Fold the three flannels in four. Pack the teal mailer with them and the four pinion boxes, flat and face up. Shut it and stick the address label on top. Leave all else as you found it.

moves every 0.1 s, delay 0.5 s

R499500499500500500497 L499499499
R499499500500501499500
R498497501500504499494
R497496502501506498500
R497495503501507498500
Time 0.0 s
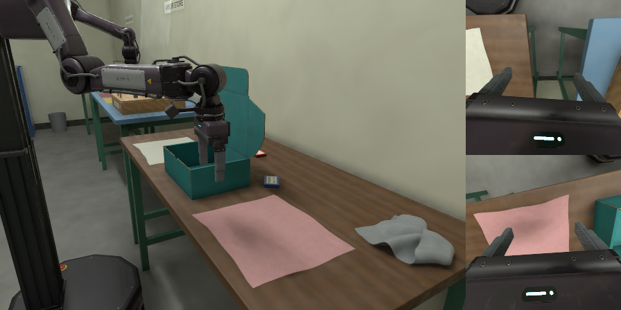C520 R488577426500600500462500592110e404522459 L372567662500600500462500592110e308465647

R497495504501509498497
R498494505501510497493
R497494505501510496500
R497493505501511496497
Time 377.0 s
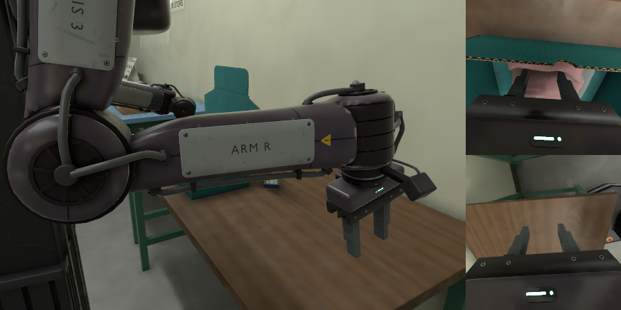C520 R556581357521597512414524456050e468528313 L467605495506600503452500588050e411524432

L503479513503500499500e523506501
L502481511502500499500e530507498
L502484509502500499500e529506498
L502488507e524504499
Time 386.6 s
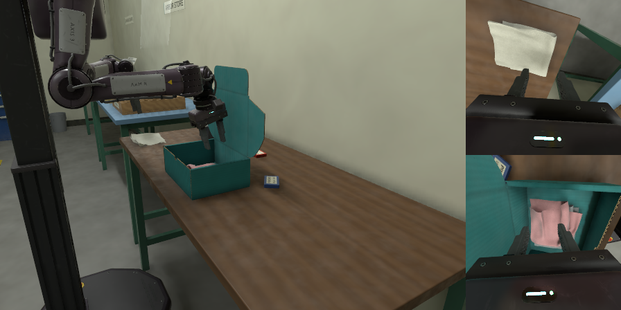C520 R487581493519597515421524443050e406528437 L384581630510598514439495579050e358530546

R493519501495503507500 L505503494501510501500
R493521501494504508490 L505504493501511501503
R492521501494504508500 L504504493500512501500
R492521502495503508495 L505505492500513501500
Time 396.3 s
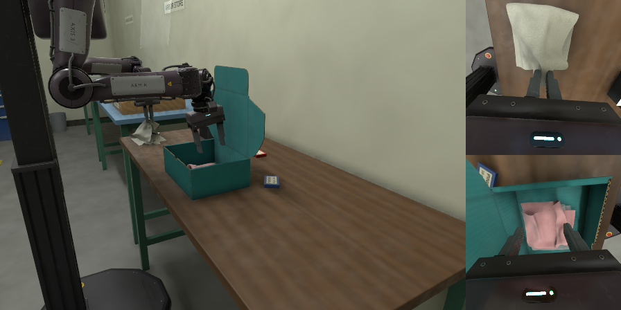C520 R484583491515599508414517452070e406528437 L402591616505600502587495548010e336521573

L492476513502500496500e481479517
L493475512502500496500e480476518
L494474511503500496500e481476515
L495475509503500496500e483478511
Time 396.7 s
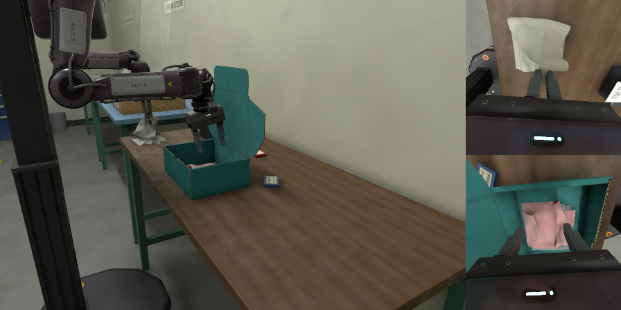C520 R484583491515599508414517452070e406528437 L400584620509600505587490548010e331517578

L497476506502500496500e485480509
L498476504502500495500e486481506
L499476502503500495500e485481503
L500476500503500495500e486482502
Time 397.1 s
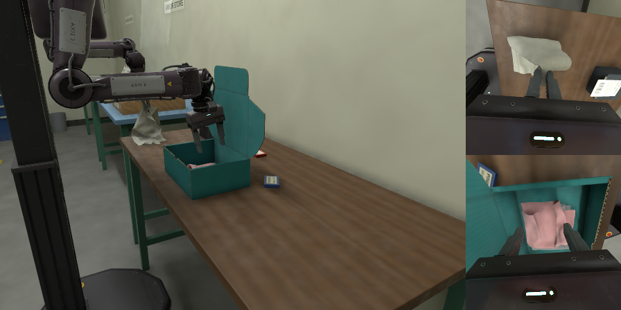C520 R484583491515599508414517452070e406528437 L397573627515599508586483548010e323508586

L501475498503500495500e487484500
L501474499503500494500e487486497
L501474499504500494500e487487495
L501474499504500494500e488489494
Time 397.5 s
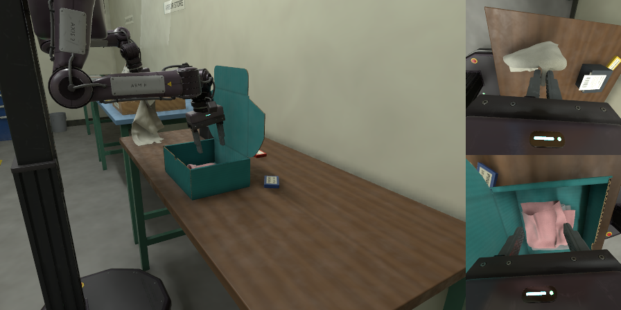C520 R484583491515599508414517452070e406528437 L396563630522597512585475547010e315499590

L500475499504500494500e490495490
L500476499503500494500
L500478499503500494500
L500480499503501495500
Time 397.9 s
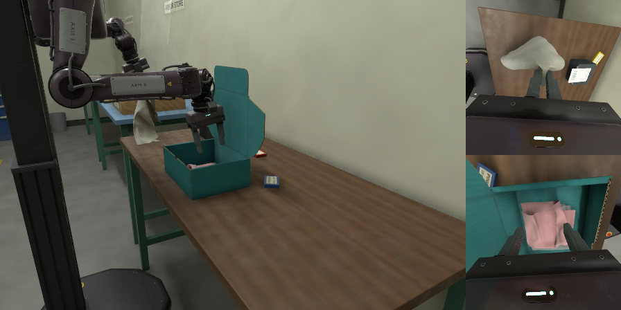C520 R484583491515599508414517452070e406528437 L396552630530594516582466546010e309491589

L500483499503501496500
L500487499502500497500
L500493499
hold
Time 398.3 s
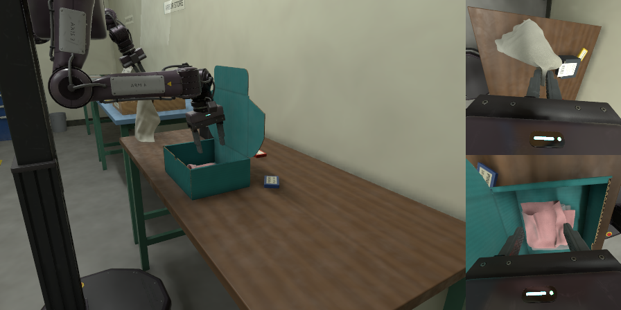C520 R484583491515599508414517452070e406528437 L397541630538590521578456544010e305489585

hold
hold
hold
hold
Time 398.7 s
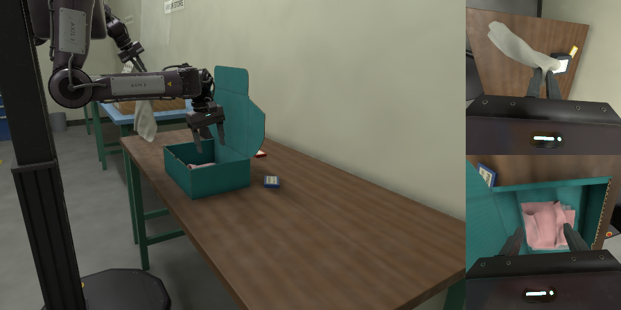C520 R484583491515599508414517452070e406528437 L397535630544587524576450542010e303491581

hold
hold
hold
hold
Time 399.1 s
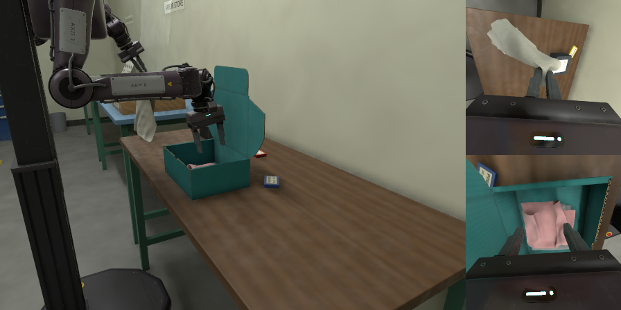C520 R484583492515599508414517452070e406528437 L397535630544587524576450542010e303491581

hold
hold
hold
hold
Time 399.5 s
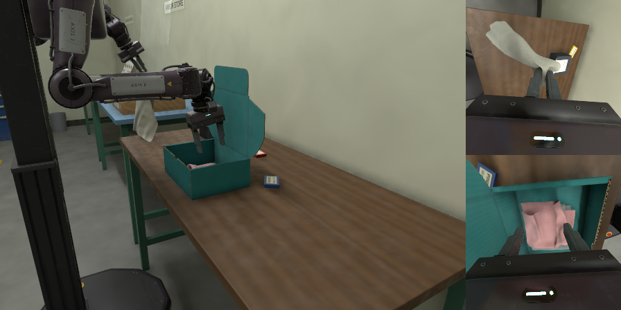C520 R484583491515599508414517452070e406528437 L397535630544587524576450542010e303491581

hold
hold
hold
hold
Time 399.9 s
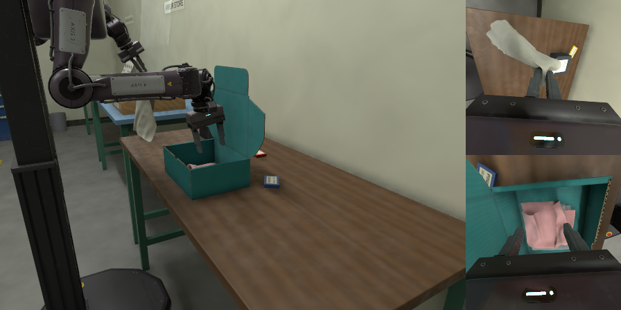C520 R484583491515599508414517452070e406528437 L397535630544587524576450542010e303491581

hold
hold
hold
hold
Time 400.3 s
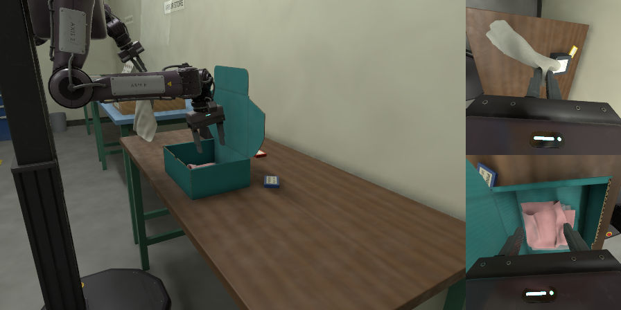C520 R484583491515599508414517452070e406528437 L397535630544587524576450542010e303491581

hold
hold
hold
hold
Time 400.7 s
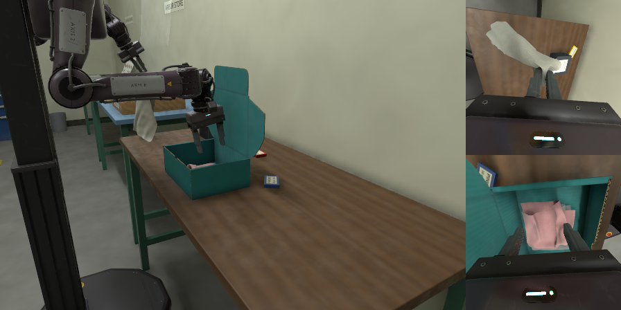C520 R484583491515599508414517452070e406528437 L397535630544587524576450542010e303491581

hold
hold
hold
hold
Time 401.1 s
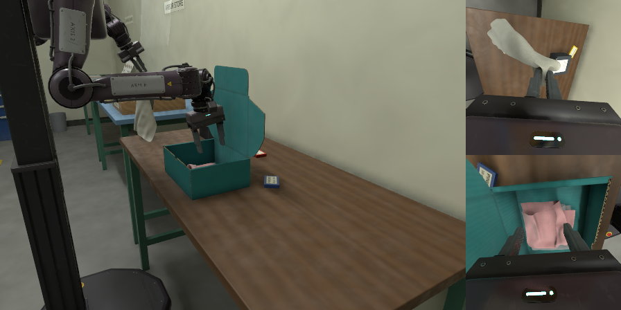C520 R484583491515599508414517452070e406528437 L397535630544587524576450542010e303491581

hold
hold
hold
hold
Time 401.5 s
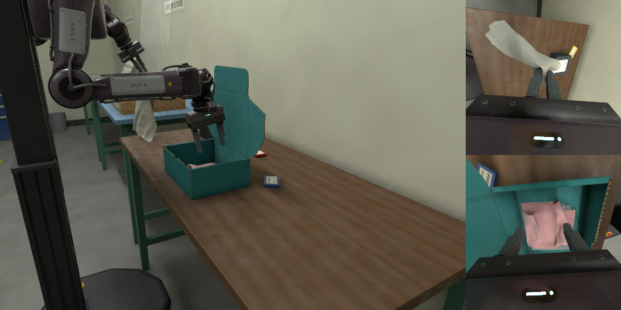C520 R484583491515599508414517452070e406528437 L397535630544587524576450542010e303491581

hold
hold
hold
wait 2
L498495501e498495503
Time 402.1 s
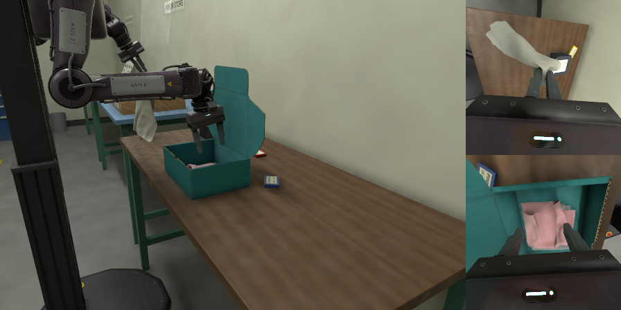C520 R484583491515599508414517452070e406528437 L397535630544587524576450542010e303491581

L497491504e496489506
L495488506e496486507
L495487507e498490507
L496489505e499495505
L497492503
L499497499
L501501496
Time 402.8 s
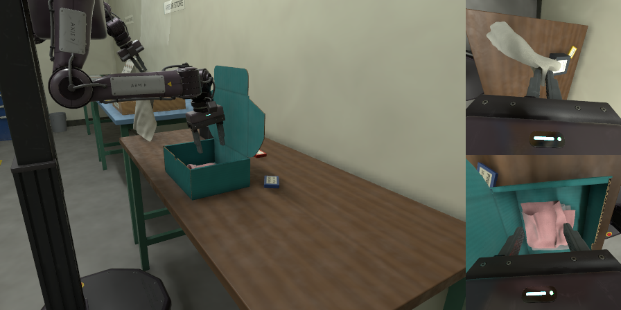C520 R484583491515599508414517452070e406528437 L396533631544587524576450542010e302488582

L503504492
L505507489500500501500
L506509487499500501500
L507509486499500501500
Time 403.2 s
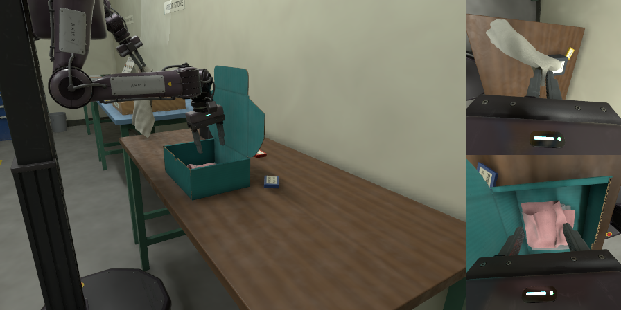C520 R484583491515599508414517452070e406528437 L395529634544587524576450542010e302486584

L507509486499500501500
L506510486
L506510486500500501500
L506509487500500502500e504502505
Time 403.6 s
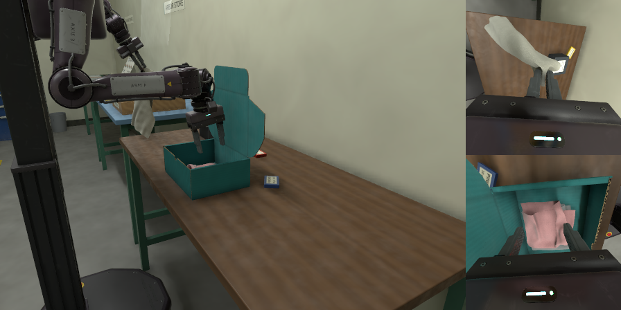C520 R484583491515599508414517452070e406528437 L396531632543587524576451542010e302486584

L506509487499500502500e505503506
L507509487
L507510486499500501500
L506510486499500502500
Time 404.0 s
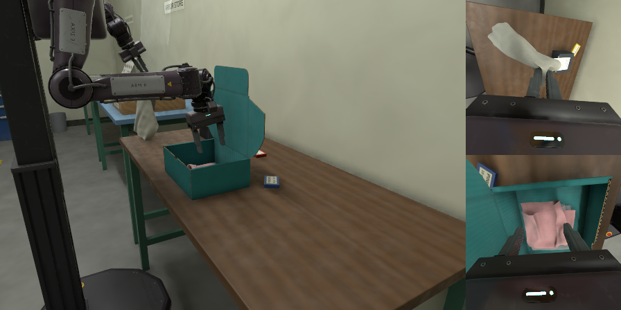C520 R484583491515599508414517452070e406528437 L399535627542588523577453543010e302486585

L506511486
L507511486499500501500
L507512486499500502500
L507513486499500502500
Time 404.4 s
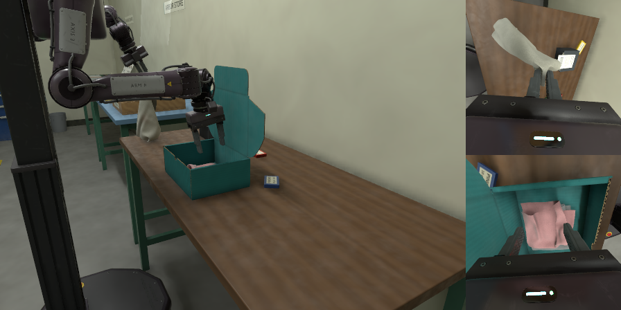C520 R484583491515599508414517452070e406528437 L402540621539589522578455543010e304487586

L507513486499500502500
L507514486499501502500
L507514486498500502500
L507515486498500503500
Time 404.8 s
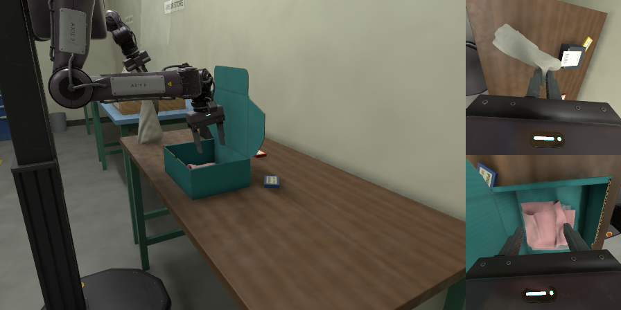C520 R484583491515599508414517452070e406528437 L405545615537591520579458544010e306486590

L507516485498500503500
L507516486498500503500
L507516486
L506516486499500503500
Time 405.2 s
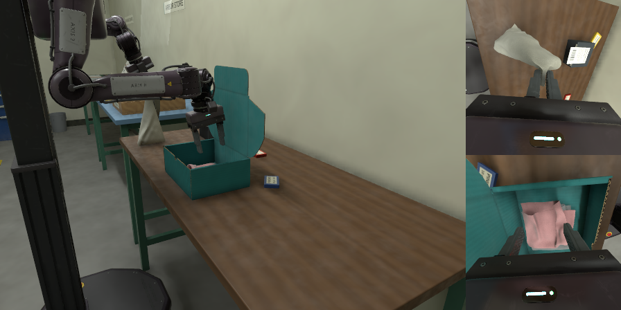C520 R484583491515599508414517452070e406528437 L409552610534592519581461544010e310485595

L506516485498500503500
L507516485498500503500
L507517485498500503500
L507517486498500503500
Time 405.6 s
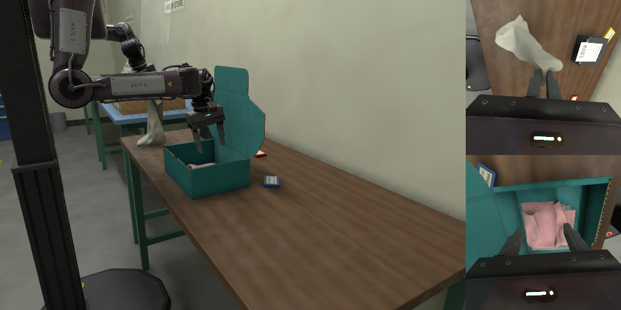C520 R484583491515599508414517452070e406528437 L412559604530594516582466546010e317486601

L507517486498500503500
L507517485499500503500
L507516485499500503500
L507516485498500503500
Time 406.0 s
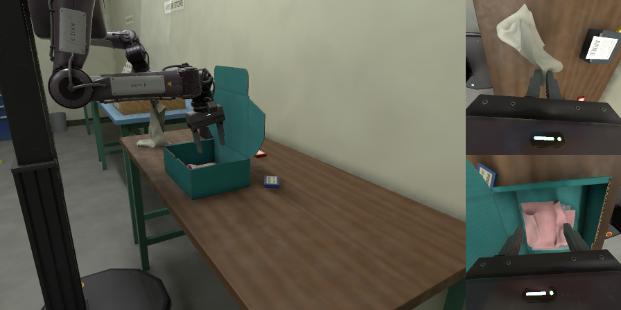C520 R484583491515599508414517452070e406528437 L415567598525596514584471547010e323493601

L506517485498500503500
L506517485499500503500
L507517484499500502500
L508518483498500502500
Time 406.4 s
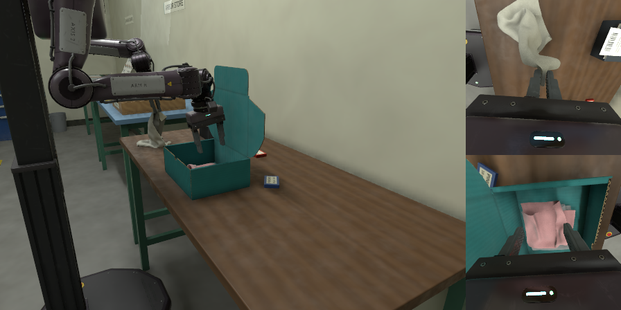C520 R484583491515599508414517452070e406528437 L418575592521597511585476547010e329502598

L508519483498500503500
L508519482498500503500
L508519483498500503500
L508519483498500503500
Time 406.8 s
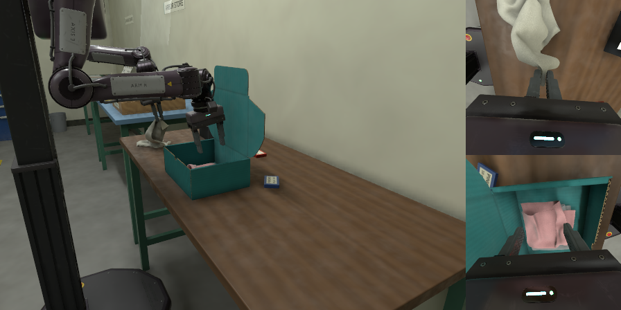C520 R484583491515599508414517452070e406528437 L421583586516598509586482548010e335509594

L508519483499500503500
L508518483499500503500
L507518483498500502500
L507517484498500502500
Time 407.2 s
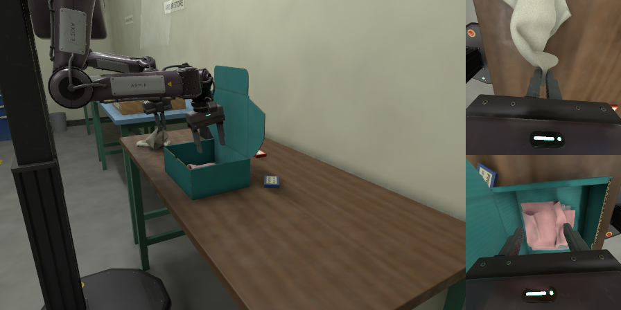C520 R484583491515599508414517452070e406528437 L425592578511599506587487548010e341515589

L506516485499500502500
L506514487499500502500
L505513488499500502500
L505511489499500502500
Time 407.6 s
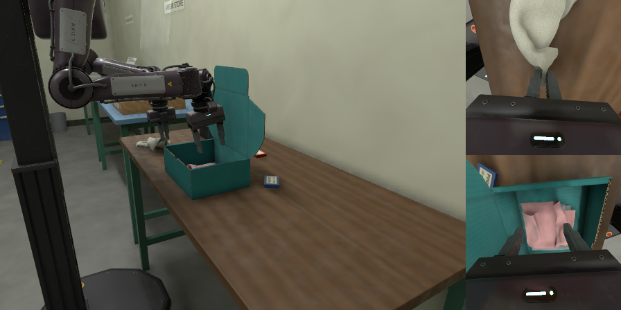C520 R484583491515599508414517452070e406528437 L429601571506600504587493548010e349520585

L504509491
L503508493499500501500
L501504496
hold
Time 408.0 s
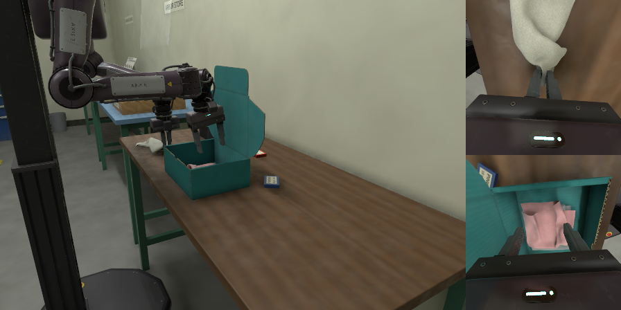C520 R484583491515599508414517452070e406528437 L432608565503600502587497548010e355522582

hold
hold
hold
hold
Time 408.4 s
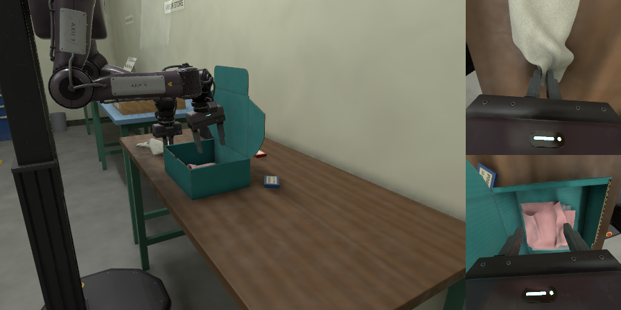C520 R484583491515599508414517452070e406528437 L434613561500600500587500549010e359524579

L499500500
L499500501
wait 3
L499499499500500500510
hold
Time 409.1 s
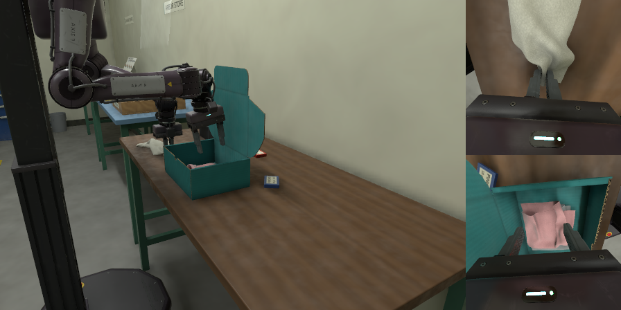C520 R484583491515599508414517452070e406528437 L434613560500600500587500549010e359524579

L499499499500500500512
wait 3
L499499500500500500511
hold
hold
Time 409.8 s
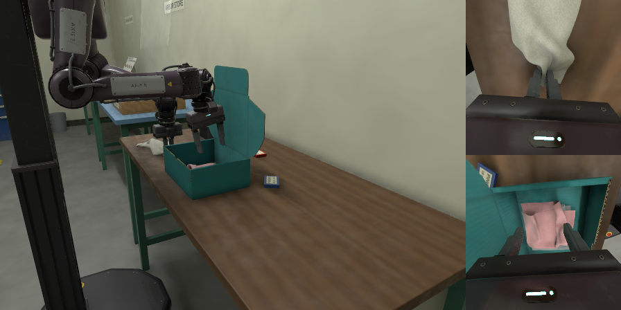C520 R484583491515599508414517452070e406528437 L434613561500600500587500549010e359524579

hold
L499499500500500500511
hold
L500499499
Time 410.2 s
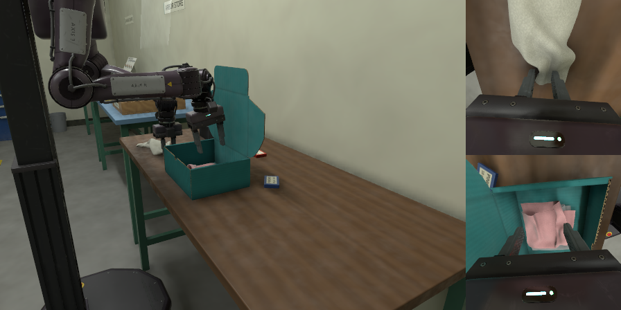C520 R484583491515599508414517452070e406528437 L434613561500600500587500549033e359524579

hold
L499495500
L498489501
L498482502
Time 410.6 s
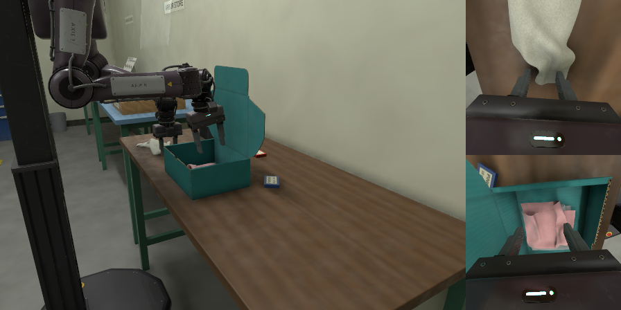C520 R484583491515599508414517452070e406528437 L434613561500600500587500548044e359524579

L498477502
L497476503
L496477506
L496477509501500499500
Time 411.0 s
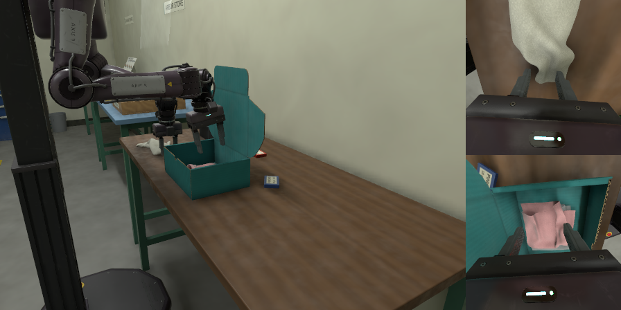C520 R484583491515599508414517452070e406528437 L434611561500600500587500549044e359524579

L494477511
L497478512501500498500e503493518
L496482512e506479545
L493486513501500499500e505476545
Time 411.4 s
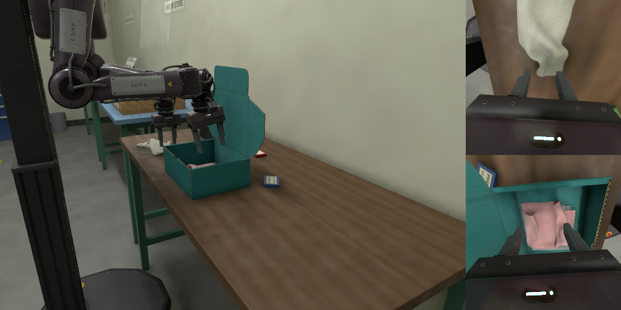C520 R484583491515599508414517452070e406528437 L433601562500600500587500549044e357524577

L493486514e502479535
L492481516501500499500e499478531
L491477519501500498500e495475530
L491477520501500497500e492472529
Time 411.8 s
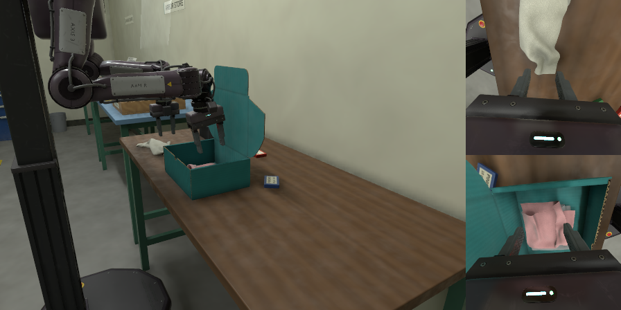C520 R484583491515599508414517452070e406528437 L432592567503600501587497548044e356524579

L491479520501500497500e492471527
L492480520501500498500e492472523
L493481519501500498500e492474518
L494483517502500498500e491475516
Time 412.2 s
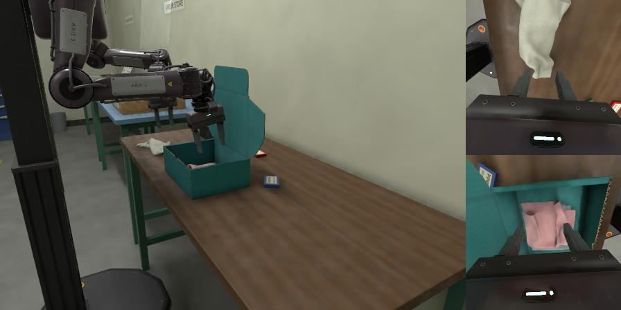C520 R484583491515599508414517452070e406528437 L429584574505600503587494548044e357513596

L494485514501500498500e492477513
L495487511501500498500e493481510
L496490507e496487507
L498494503
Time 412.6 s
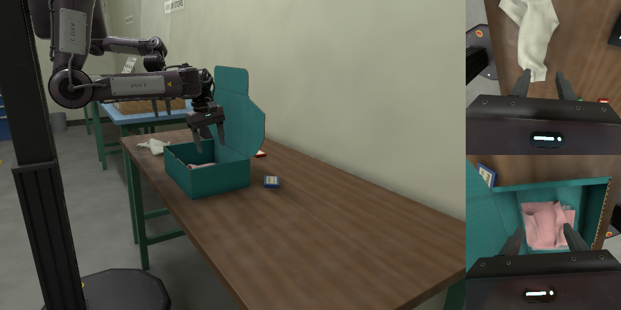C520 R484583491515599508414517452070e405528437 L425575584509599505587490548044e353501608

hold
hold
hold
hold
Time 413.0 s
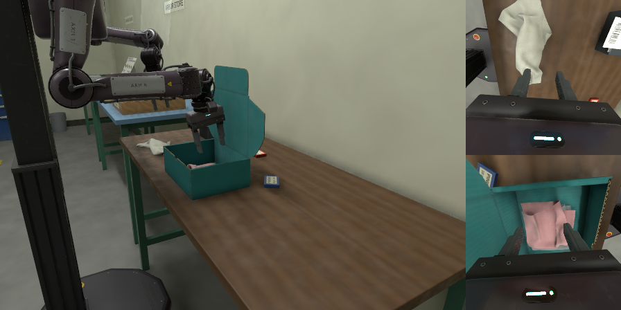C520 R484583491515599508414517452070e406528437 L423569590512599507586486548044e348490614

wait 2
L500500498 B499501500
B497507500
L499499499 B493517500
B488527500
B484536501
B481544501
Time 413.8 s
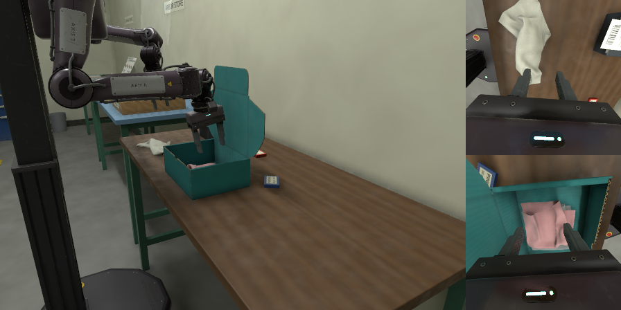C520 R484583491515599508414517452070e406528437 L423568590512599507586486548044e348489615

B479550500
B477553500
B476555501
B476555501
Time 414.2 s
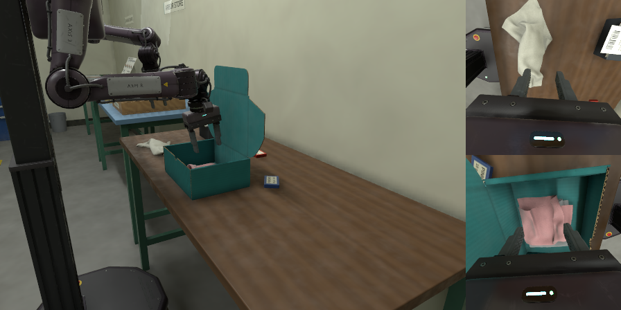C520 R479584495515599509414517452070e399528441 L419568594511599507587487548044e342489620

B477553500
B479549500
B481543501
B485535501
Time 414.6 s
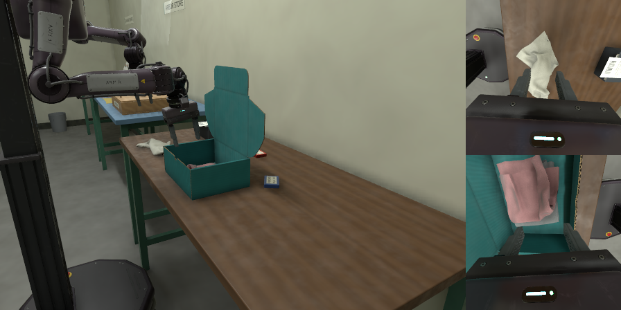C520 R459583510515599508414517452070e381528456 L399568609512599507586486548044e324489634

B489526500
B493516500
hold
hold
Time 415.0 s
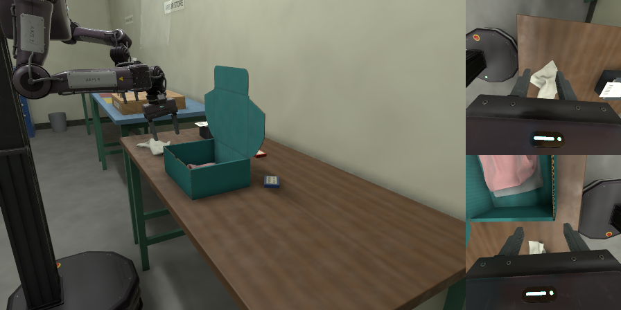C520 R439583527515599508414517452070e361528471 L378568625512599507586486549044e303489650

hold
hold
hold
hold
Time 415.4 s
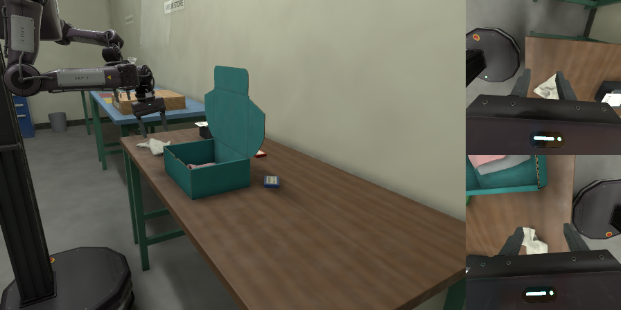C520 R428583535515599508414517452070e351528480 L367568634512599506586486549044e293489658

hold
hold
hold
R501500501501503500496 L502500498500497500500
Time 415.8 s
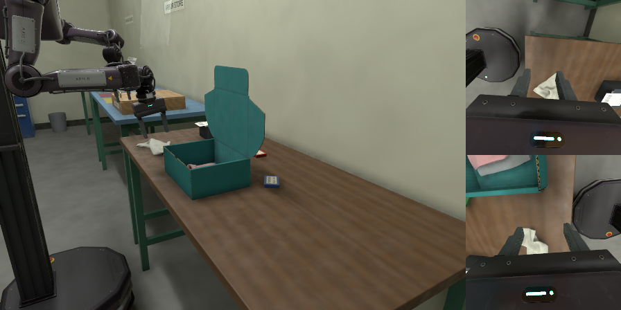C520 R429583534515599508414517452070e351528480 L368568633512599507586486549044e293489658

R502500503501506501493 L503502498500494500500e506500502
R503500505501509501500 L503503498499493500500
R504500508501511501494 L504503498499492499500
R505501508501512501500 L505503497499491499500e508500501
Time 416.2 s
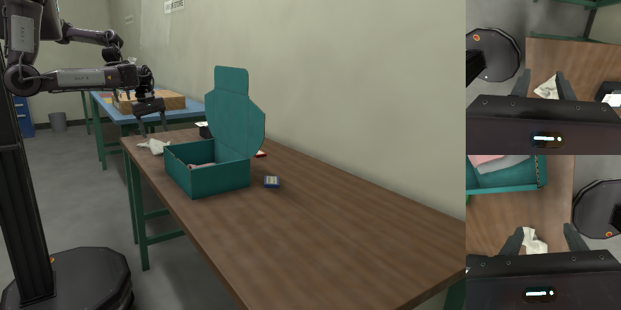C520 R428583535515599508414517452070e351528480 L367568633512599507586486549044e292489658

R505501508502514501497 L506503497499489500500e511499503
R506500509502515501500 L507504497499488500500e511502501
R506501510502515502496 L507505496499488499500
R506501511502516502500 L507505497499487499500
